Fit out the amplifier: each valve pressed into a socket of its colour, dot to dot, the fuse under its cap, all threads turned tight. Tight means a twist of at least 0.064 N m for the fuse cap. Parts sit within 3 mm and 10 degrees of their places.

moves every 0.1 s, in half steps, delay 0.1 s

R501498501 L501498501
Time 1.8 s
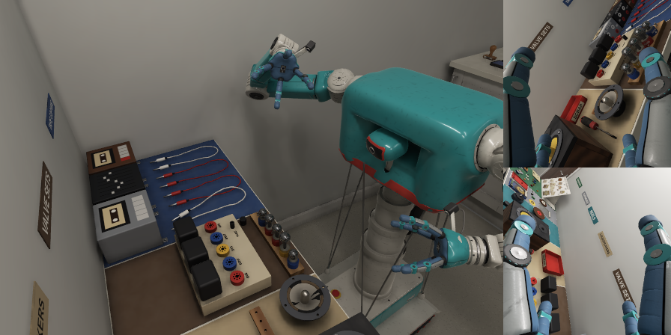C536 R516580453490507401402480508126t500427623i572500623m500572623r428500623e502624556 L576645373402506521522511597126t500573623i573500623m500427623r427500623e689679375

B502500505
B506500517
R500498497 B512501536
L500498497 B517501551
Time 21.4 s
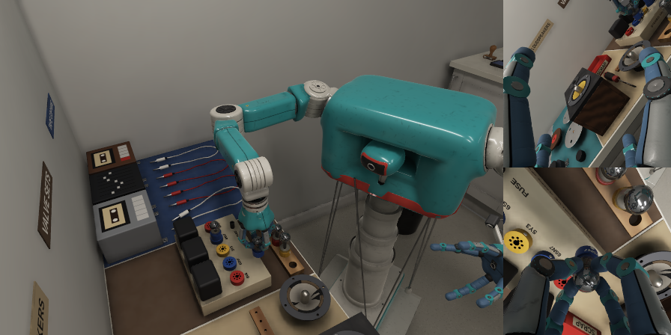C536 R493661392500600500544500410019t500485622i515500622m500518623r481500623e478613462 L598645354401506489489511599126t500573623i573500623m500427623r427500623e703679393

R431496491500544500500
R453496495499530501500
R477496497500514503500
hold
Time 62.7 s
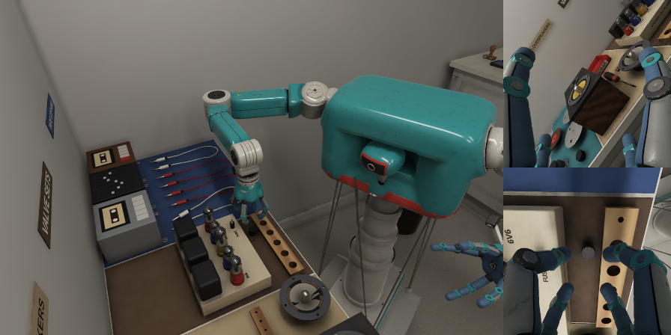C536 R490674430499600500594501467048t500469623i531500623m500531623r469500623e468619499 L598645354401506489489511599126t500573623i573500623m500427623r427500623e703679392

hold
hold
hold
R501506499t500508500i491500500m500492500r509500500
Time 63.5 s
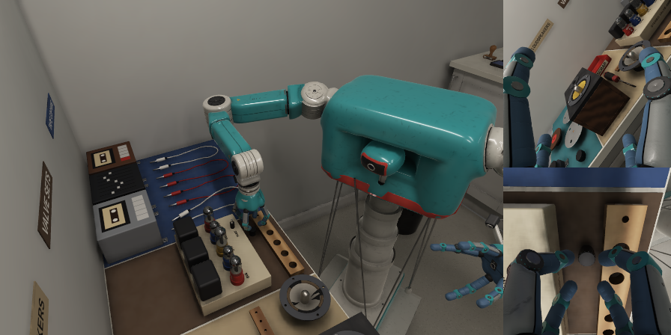C536 R491682429500600500594500466034t500476622i523500622m500523622r477500622e468623497 L598645354401506489489511599126t500573623i573500623m500427623r427500623e703679392

R500524500t500502501i498500501m500499501r502500501
R500520500
R501518501500502500500t500505498i492500497m500492497r507500497
R501514501t500501500i499500500m500499500r502500500
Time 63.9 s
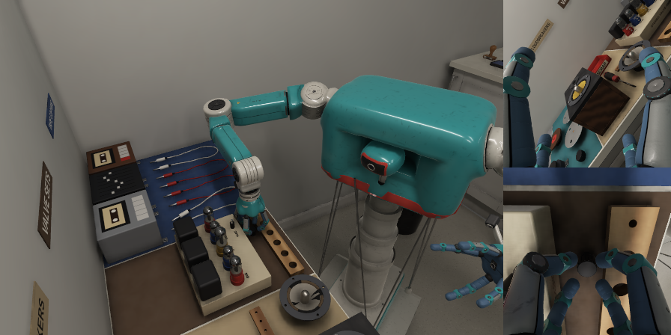C536 R491686429500600500594500466031t500478623i521500623m500522623r479500623e468625497 L598645354401506489489511599126t500573623i573500623m500427623r427500623e703679392

R500508500t500504499i494500498m500495499r506500498
R500502500t500500501i502500501m500501501r498500501
Rt500502499i497500499m500497499r503500499
Rt500499501i503500501m500502501r497500501
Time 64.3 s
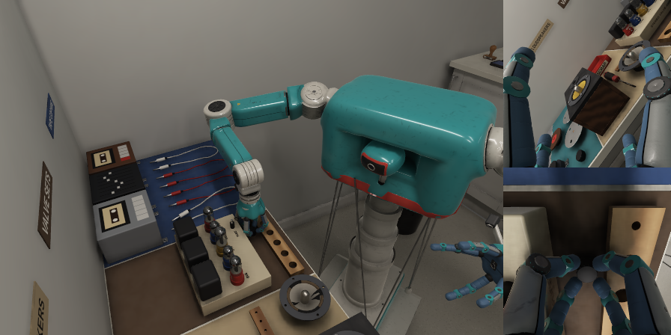C536 R491688429500600500594500465024t500481622i518500622m500519622r483500622e468626497 L598645354401506489489511599126t500573623i573500623m500427623r427500623e703679392

Rr496500501
Rt500501501i499500501m500500501r500500501
Rt500504500i497500501m500497501r503500501
R500498500t500505500
Rt500505500i495500500m500496500r504500500
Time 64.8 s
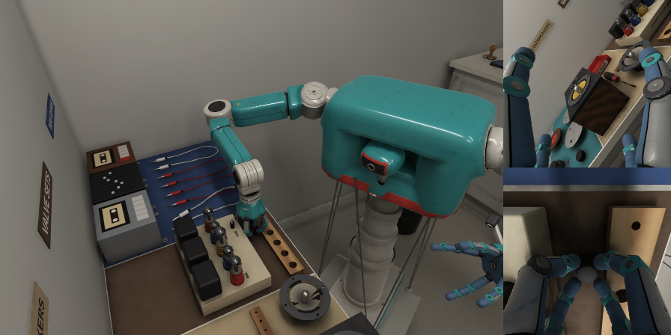C536 R491688429500600500594500466022t500483623i517500623m500518623r483500623e468627497 L598645354401506489489511599126t500573623i573500623m500427623r427500623e703679392

Rt500503500i497500500m500495500
Rt500502499i496500498m500496498r504500498
Rt500506496i491500495m500491495r510500495
Rt500510494i486500492m500486492r515500492
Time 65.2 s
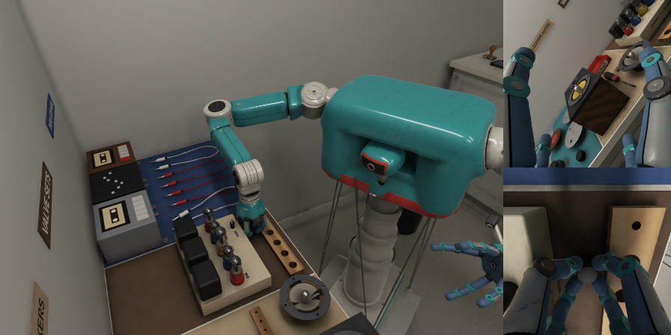C536 R491688429500600500594500465019t500484624i516500624m500517624r484500624e468627497 L598645354401506489489511599126t500573623i573500623m500427623r427500623e703679392

Ri485500492m500486492r515500492
Rm500486493
Ri486500493
R501482501m500487494r514500493
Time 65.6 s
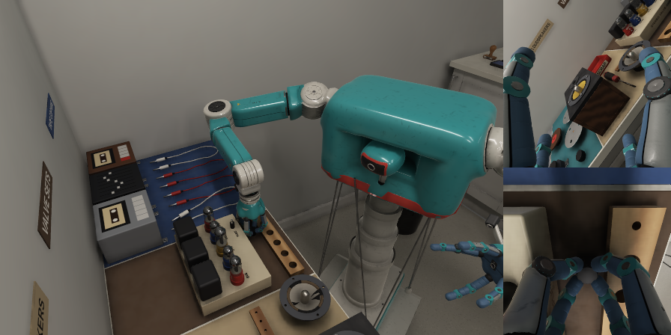C536 R491688429500600500594500465016t500485622i515500623m500515622r485500623e468627497 L598645354401506489489511599126t500573623i573500623m500427623r427500623e703679392

R500460500500498500500
R497442500499492501500
R496434501499482501500
R490440498499460501500
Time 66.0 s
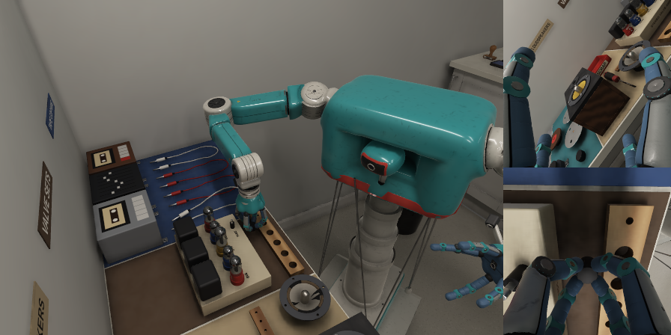C536 R491681429500600500595500468016t500485622i515500623m500515623r485500623e468623497 L598645354401506489489511599126t500573623i573500623m500427623r427500623e703679392

R485454495498440504500
R479460492497424506500e500472500
R476462495497412506500
R476466495498408504500
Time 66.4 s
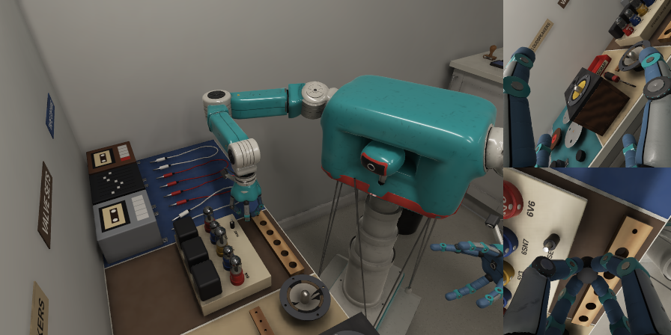C536 R488670427498600498600503510016t500485622i515500623m500515623r485500623e468617498 L598645354401506489489511599126t500573623i573500623m500427623r427500623e703679392

R475472494501408501500
R475478494503408500500
R476482492503408500500
R479484492503412500500
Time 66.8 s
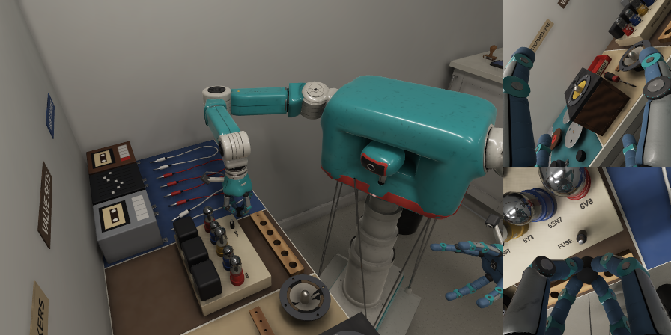C536 R482664426498600497570503572016t500485622i515500623m500515623r485500623e468614498 L598645354401506489489511599126t500573623i573500623m500427623r427500623e703679392

R480486494503420500500
R483490494503438500500
R489494497503456500500
R494496500501476499500e500494500
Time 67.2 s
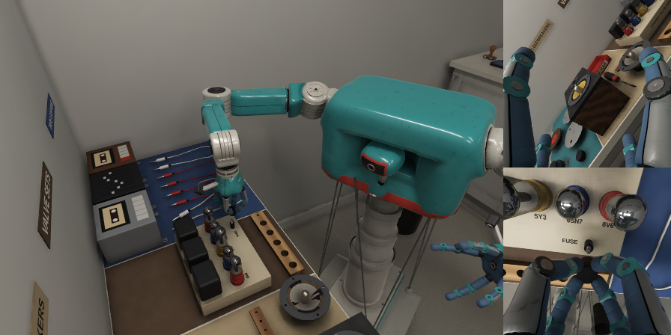C536 R477662425500600499518501598016t500485622i515500623m500515623r485500623e468614497 L598645354401506489489511599126t500573623i573500623m500427623r427500623e703679392

R499498501500492500500
hold
hold
R501514501
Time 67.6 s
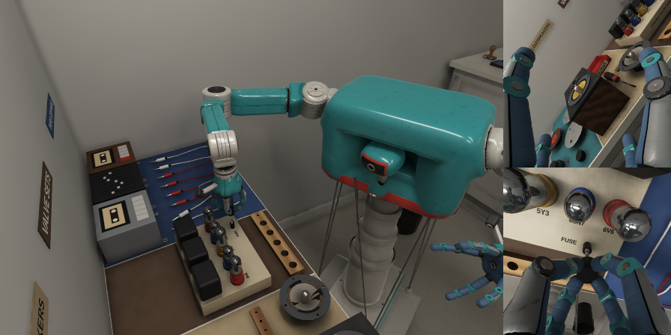C536 R477662425500600500507500600016t500485622i515500623m500515623r485500623e468613496 L598645354401506489489511599126t500573623i573500623m500427623r427500623e703679392

R501530501
R501532501
R501526501
R501520501
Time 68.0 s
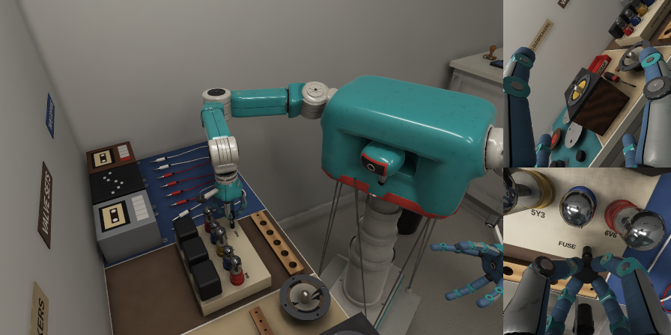C536 R477667425500600500507500600016t500485622i515500623m500515623r485500623e468616496 L598645354401506489489511599126t500573623i573500623m500427623r427500623e703679392

R501516501
R500512500
R500508500
hold
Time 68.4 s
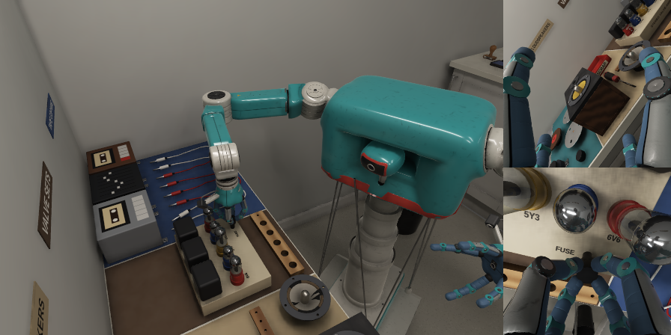C536 R477671425500600500507500600016t500485622i515500623m500515623r485500623e468618496 L598645354401506489489511599126t500573623i573500623m500427623r427500623e703679392

R501500501
hold
hold
R501500501498546504500
R501500501498590507500
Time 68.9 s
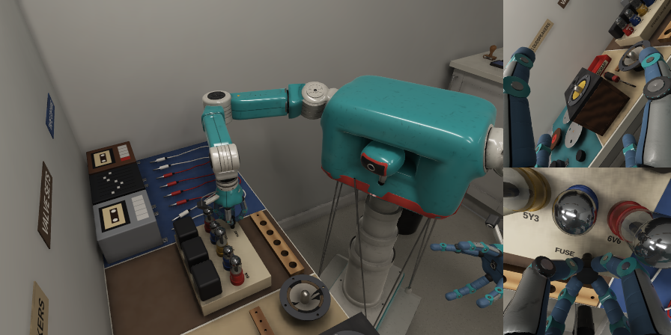C536 R477672425499600500512500599016t500485622i515500623m500515623r485500623e468618496 L598645354401506489489511599126t500573623i573500623m500427623r427500623e703679392

R501500501497606506500
R501502501497610503500
R501502501497610500500e500498500
R501500501496610498500
